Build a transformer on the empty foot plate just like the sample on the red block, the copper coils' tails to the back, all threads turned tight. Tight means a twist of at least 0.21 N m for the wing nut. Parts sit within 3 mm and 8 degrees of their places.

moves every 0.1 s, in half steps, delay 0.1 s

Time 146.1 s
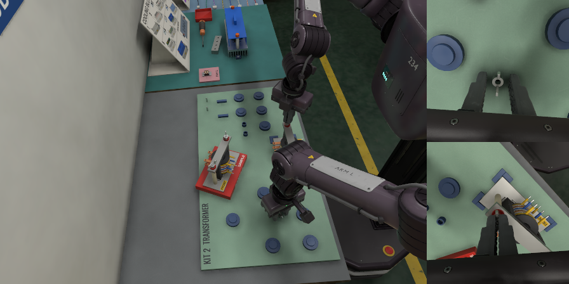C552 R545689412500600500564500423002e557595481 L532718345500600500410500457028e574613294

R504498503500562500500
R502498504500522500500
hold
hold
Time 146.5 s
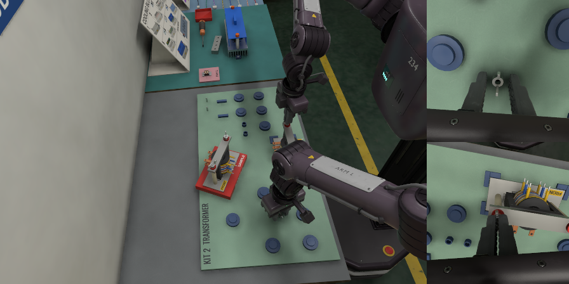C552 R545689412500600500529500404007e557596482 L532718345500600500410500457028e574612294

hold
R502498499
hold
hold
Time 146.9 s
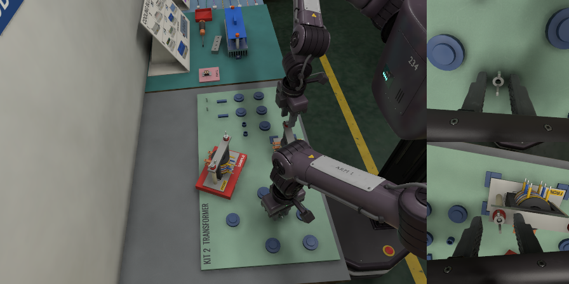C552 R545689412500600500530500404039e557596481 L532718345500600500410500457028e574612294

hold
R503500501500482500500
R503502501500462500500
R503500501500434500500
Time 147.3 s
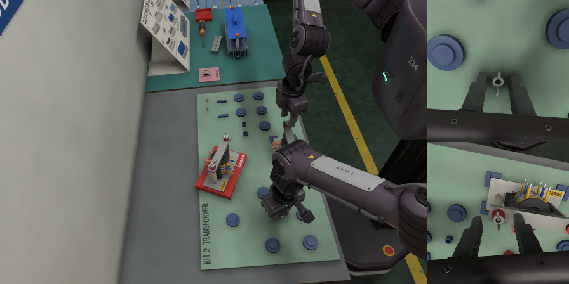C552 R545689412500600500539500408039e557596481 L532718345500600500410500457028e574612294

R501500502500408500500e506482493
R501500502500396500500
R503498501500394500500
R504498503500396500500e509480491
